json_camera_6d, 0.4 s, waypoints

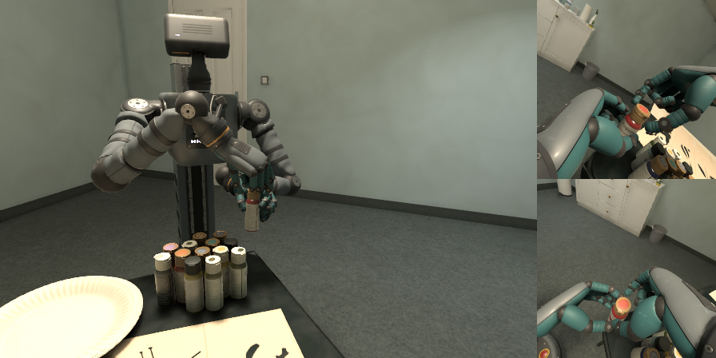R -35 26 665, 3 82 57, 98 10 -20, 29, tips 15 17 124, 15 77 125, 6 44 75, -10 40 66, -21 39 60. L -36 65 679, -6 48 -88, -99 5 10, 25, tips 17 -27 124, 22 -67 125, 4 -67 126, -12 -63 122, -28 -64 109. Camera 1090, 2 -96 -29
{"right": {"position": [-0.035, 0.026, 0.665], "rotation": [0.218, -0.558, 0.800, 0.975, 0.097, -0.199], "gripper": 0.029, "thumb": [0.015, 0.017, 0.124], "index": [0.015, 0.077, 0.125], "middle": [0.006, 0.044, 0.075], "ring": [-0.010, 0.040, 0.066], "little": [-0.021, 0.039, 0.060]}, "left": {"position": [-0.036, 0.065, 0.679], "rotation": [-0.093, -0.878, -0.470, -0.994, 0.052, 0.100], "gripper": 0.025, "thumb": [0.017, -0.027, 0.124], "index": [0.022, -0.067, 0.125], "middle": [0.004, -0.067, 0.126], "ring": [-0.012, -0.063, 0.122], "little": [-0.028, -0.064, 0.109]}}

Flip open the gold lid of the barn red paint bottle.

{"right": {"position": [-0.033, 0.025, 0.666], "rotation": [0.244, -0.534, 0.809, 0.969, 0.114, -0.218], "gripper": 0.008, "thumb": [0.015, 0.028, 0.124], "index": [0.016, 0.064, 0.125], "middle": [0.006, 0.044, 0.074], "ring": [-0.010, 0.040, 0.066], "little": [-0.021, 0.039, 0.060]}, "left": {"position": [-0.036, 0.065, 0.680], "rotation": [-0.093, -0.878, -0.470, -0.994, 0.052, 0.100], "gripper": 0.011, "thumb": [0.017, -0.054, 0.114], "index": [0.021, -0.051, 0.120], "middle": [0.005, -0.057, 0.122], "ring": [-0.012, -0.059, 0.120], "little": [-0.027, -0.064, 0.109]}}
